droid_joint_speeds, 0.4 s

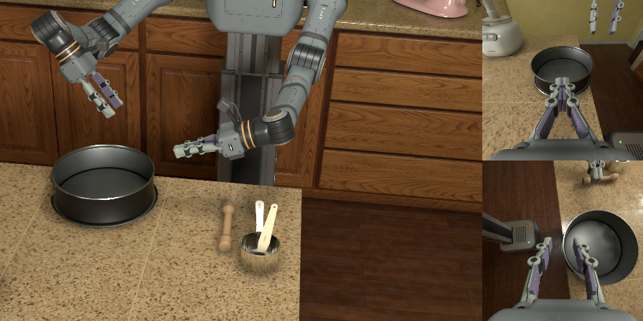R joints 35 40 84 80 -111 -68, 535 -310 185, 8 62 -78, 99 -14 0, 40. L joints 53 -12 39 62 -80 96, 648 -121 145, 3 -94 -34, -100 -3 0, 0. Torso joints 785. Camera 2084 86 1021, -85 -4 -53, -8 100 5

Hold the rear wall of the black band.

[0.00, 0.00, 0.01, 0.00, 0.00, 0.00, 0.62, 0.01, 0.00, -0.01, 0.00, 0.00, 0.00, 1.00, -0.092]
